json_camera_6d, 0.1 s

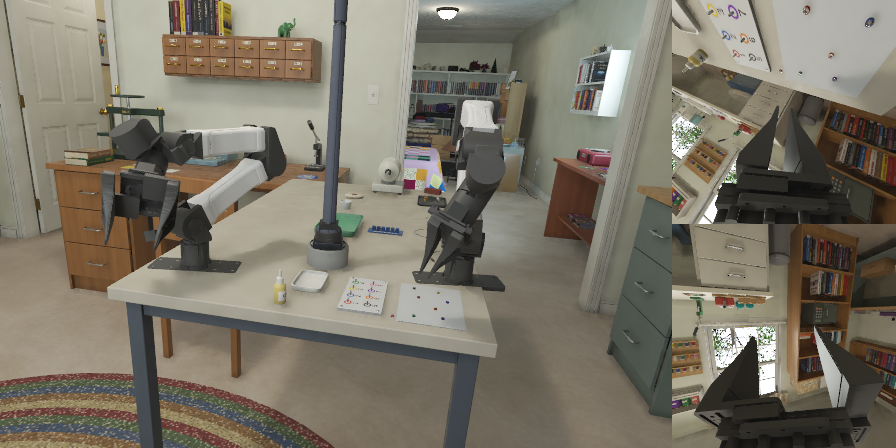R -356 31 752, 14 64 -75, 94 16 31, 75. L 167 86 792, -57 81 -12, 79 50 -35, 14. Camera 391, 5 -96 -29
{"right": {"position": [-0.356, 0.031, 0.752], "rotation": [-0.314, 0.751, 0.580, 0.939, 0.157, 0.305], "gripper": 0.075}, "left": {"position": [0.167, 0.086, 0.792], "rotation": [0.227, 0.299, 0.927, 0.790, 0.500, -0.355], "gripper": 0.014}}

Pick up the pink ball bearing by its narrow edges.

{"right": {"position": [-0.356, 0.031, 0.752], "rotation": [-0.314, 0.751, 0.580, 0.939, 0.157, 0.305], "gripper": 0.075}, "left": {"position": [0.162, 0.088, 0.791], "rotation": [0.398, 0.359, 0.844, 0.713, 0.458, -0.531], "gripper": 0.014}}
